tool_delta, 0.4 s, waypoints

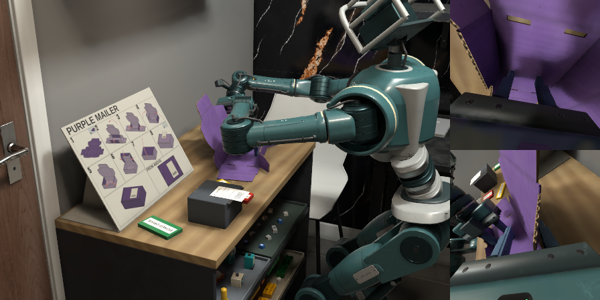R -3 622 1782, -27 57 -78, -82 29 49, 50. L 76 691 1708, 10 91 41, -97 0 25, 43. Base. Camera 1489, 0 37 93, 100 1 0

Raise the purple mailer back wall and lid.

R482479495510496467499 L500500502500500500500 B500500500
